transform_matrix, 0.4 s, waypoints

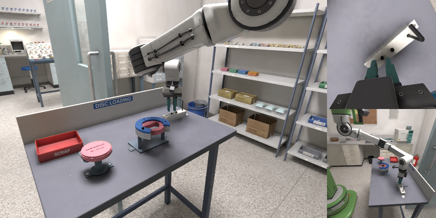R 830 -225 69, 0 0 -100, -54 -84 0, 22. Base. Camera 123 438 441, 71 -61 -36, -64 -76 2
matrix: 0.845 -0.536 0.003 0.830 -0.535 -0.845 -0.003 -0.225 0.004 0.001 -1.000 0.069; gripper: 0.022
base: 0.000 0.000 0.000

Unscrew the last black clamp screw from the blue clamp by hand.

matrix: 0.508 -0.861 0.004 0.793 -0.861 -0.508 -0.005 -0.157 0.006 -0.001 -1.000 0.109
